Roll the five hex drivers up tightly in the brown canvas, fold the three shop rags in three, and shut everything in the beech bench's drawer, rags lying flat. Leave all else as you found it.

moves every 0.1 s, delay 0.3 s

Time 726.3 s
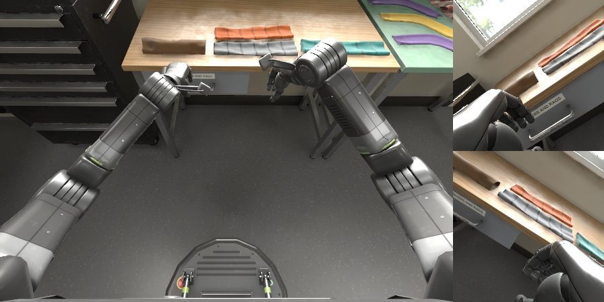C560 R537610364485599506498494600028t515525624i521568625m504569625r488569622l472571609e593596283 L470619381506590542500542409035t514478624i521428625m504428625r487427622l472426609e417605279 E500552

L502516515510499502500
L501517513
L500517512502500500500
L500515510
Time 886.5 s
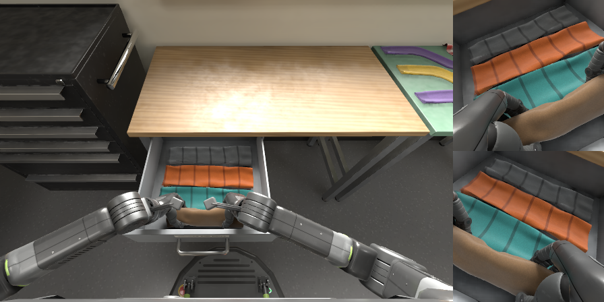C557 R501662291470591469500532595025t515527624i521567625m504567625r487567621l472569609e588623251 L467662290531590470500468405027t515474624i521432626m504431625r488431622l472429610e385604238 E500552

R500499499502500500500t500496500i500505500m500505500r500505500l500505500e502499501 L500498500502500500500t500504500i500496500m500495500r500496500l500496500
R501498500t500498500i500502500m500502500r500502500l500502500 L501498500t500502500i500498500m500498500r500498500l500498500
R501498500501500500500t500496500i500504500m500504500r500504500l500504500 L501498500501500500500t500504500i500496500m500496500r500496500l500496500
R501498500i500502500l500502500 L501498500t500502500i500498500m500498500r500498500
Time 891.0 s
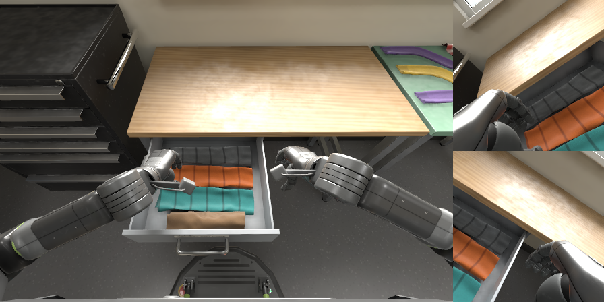C557 R544624312488599502500498600063t515508624i521586625m504586625r487587622l472588609e621595254 L466627314507598516500516401033t515477624i521429625m504428626r488428621l472426609e391605255 E500552

hold
hold
hold
hold
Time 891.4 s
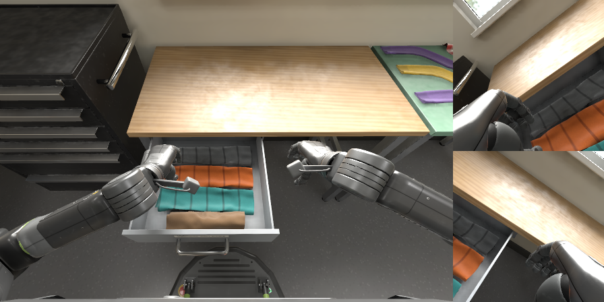C557 R549622314489599505500495600063t515508624i521586625m504586625r487587622l472588609e624592252 L466626316505598521501521402034t515477624i521429625m504428626r488428621l472426609e392606255 E500552

L499500501
hold
L499500500
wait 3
B497499500
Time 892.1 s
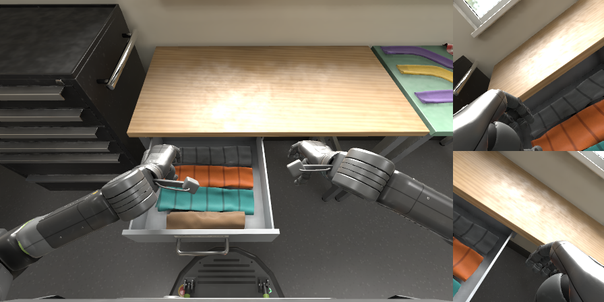C557 R549622314489599505500495600063t515508624i521586625m504586625r487587622l472588609e624592252 L465626316505598521501521402034t515477624i521429625m504428626r488428621l472426609e391605255 E500552

B488497500
B476494500
R501498496 B464490500
B453487500
R502499497501500500500 B445485500
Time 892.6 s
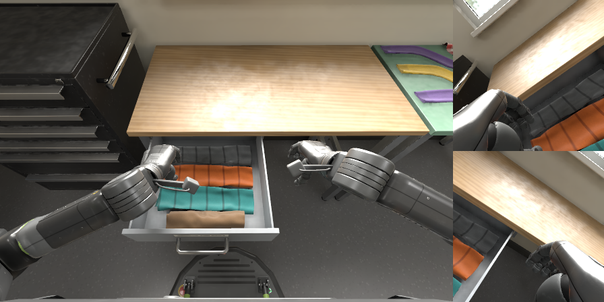C557 R549623314489599504500496600063t515508624i521586625m504586625r487587622l472588609e624592250 L465626316505598520501520402034t515477624i521429625m504428626r488428621l472426609e392605253 E500552

R501499499 B440484500
B440483500
B441484500
B445485500
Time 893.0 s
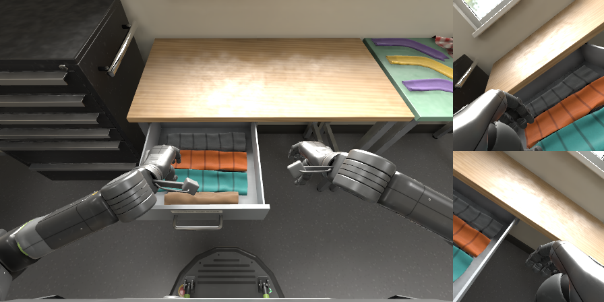C557 R549622314489599505500495600063t515508624i521586625m504586625r487587622l472588609e625592248 L465626316505598521501521402034t515477624i521429625m504428626r488428621l472426609e392605251 E500552

B452487500
L499500502 B461489500
B472492500
B485496500
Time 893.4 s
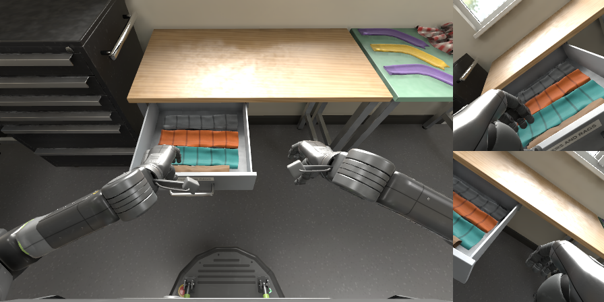C557 R549622315489599505500495600063t515508624i521586625m504586625r487587622l472588609e624592250 L465626317505598521501521402034t515477624i521429625m504428626r488428621l472426609e392606253 E500552

hold
hold
hold
hold
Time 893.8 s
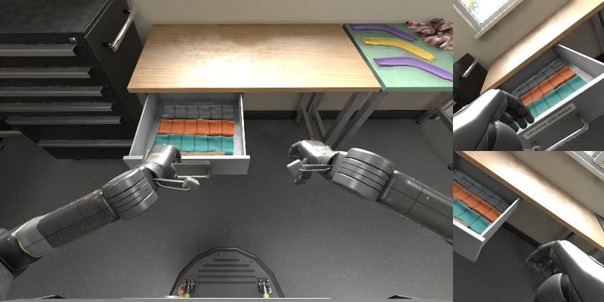C557 R549622315489599505500495600063t515508624i521586625m504586625r487587622l472588609e623592254 L465626317505598521501521402034t515477624i521429625m504428626r488428621l472426609e391606257 E500552

hold
hold
hold
hold
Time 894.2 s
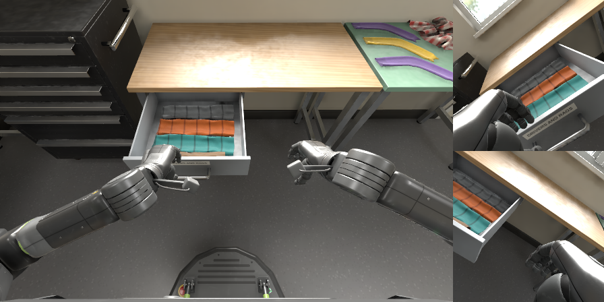C557 R549622314489599505500495600063t515508624i521586625m504586625r487587622l472588609e624592252 L465626316505598521501521402034t515477624i521429625m504428626r488428621l472426609e391605255 E500552

L500503500502500500500
L501508499505500500500
L501515497509500501500
L502519497512499501500
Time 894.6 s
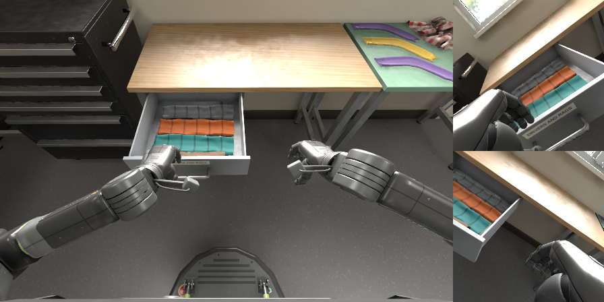C557 R549622314489599505500495600063t515508624i521586625m504586625r487587622l472588609e624592252 L465626316505598521501521402034t515477624i521429625m504428626r488428621l472426609e391605255 E500552

L503523496514499501500
L504524496515500501500
L503524496515500501500
L503523497514500501500e504507483
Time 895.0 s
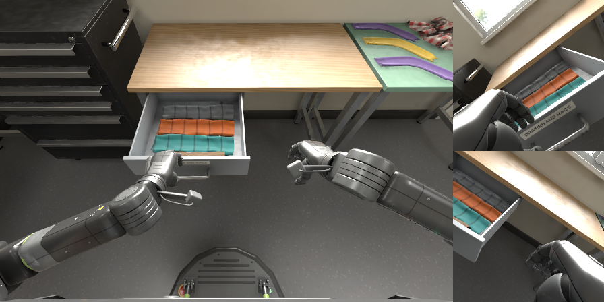C557 R549622314489599505500495600063t515508624i521586625m504586625r487587622l472588609e624592252 L466632316504595532501532405034t515477624i521429625m504428626r488428621l472426609e391608248 E500552

L503520500511500501500
L503517503509500501500
L502514506507499500500
L501513508505499500500
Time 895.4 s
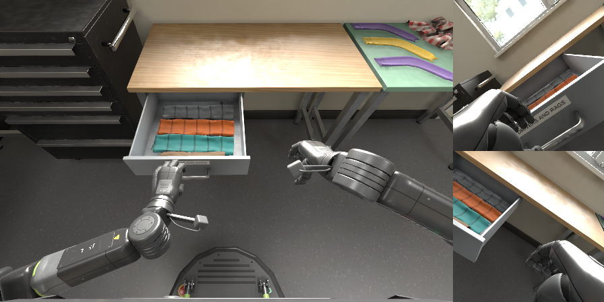C557 R549622314489599505500495600063t515508624i521586625m504586625r487587622l472588609e624592252 L467642315502585553500553415034t515477624i521429625m504428626r488428621l472426609e393612238 E500552

L501513508504500501500
L501512508504500501500
L500511508503499500500
L500509507502499500500
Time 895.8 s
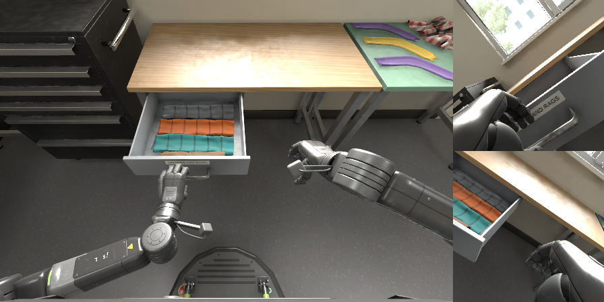C557 R549622314489599505500495600063t515508624i521586625m504586625r487587622l472588609e624592252 L468648317501580560501560420034t515477624i521429625m504428626r488428621l472426609e395614237 E500552

L500507507
L500506506
L499506506
L499506506
